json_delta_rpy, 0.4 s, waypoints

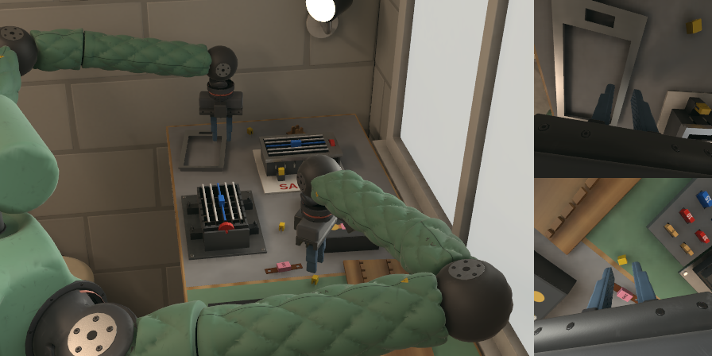R 645 -200 57, 0 0 -100, -96 -28 0, 28. L 906 321 51, 0 0 -100, 66 -75 0, 26. Base. Camera -450 -1016 1127, 64 55 -54, 66 -75 1

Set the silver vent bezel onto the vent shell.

{"right": {"position": {"x": 0.4, "y": 0.1, "z": -0.3}}, "left": {"position": {"x": 1.4, "y": -2.7, "z": -30.1}, "rotation": {"roll": 0.0, "pitch": 0.1, "yaw": -0.5}}}
